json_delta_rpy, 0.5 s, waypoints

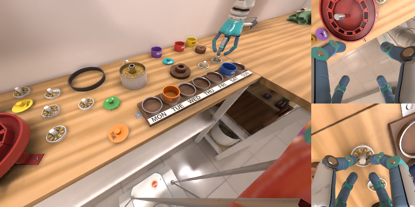R 442 -566 52, 0 1 -100, -39 92 0, 32, tips 0 -22 123, 23 0 123, 0 23 123, -23 0 123. L 314 276 266, 0 -1 -100, 25 -97 1, 76, tips 0 45 123, 45 0 123, 0 -45 123, -45 0 123. Base. Head -30 52. Camera 142 -38 312, 54 -31 -79, -50 -87 0

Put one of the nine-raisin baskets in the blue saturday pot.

{"right": {"position": {"x": 0.1, "y": 0.2, "z": -3.4}, "rotation": {"roll": 0.0, "pitch": 0.1, "yaw": 0.0}, "grip": 0.17, "thumb": {"thumb_x": 0.0, "thumb_y": 5.2, "thumb_z": -0.3}, "index": {"index_x": -6.4, "index_y": 0.0, "index_z": -0.4}, "middle": {"middle_x": 0.0, "middle_y": -6.3, "middle_z": -0.4}, "ring": {"ring_x": 6.3, "ring_y": 0.0, "ring_z": -0.4}}, "left": {"position": {"x": -0.4, "y": 0.1, "z": -0.1}, "thumb": {"thumb_x": 0.0, "thumb_y": 0.2, "thumb_z": 0.0}, "index": {"index_x": -0.2, "index_y": 0.0, "index_z": 0.2}, "middle": {"middle_x": 0.0, "middle_y": 0.2, "middle_z": 0.2}, "ring": {"ring_x": 0.2, "ring_y": 0.0, "ring_z": 0.2}}}
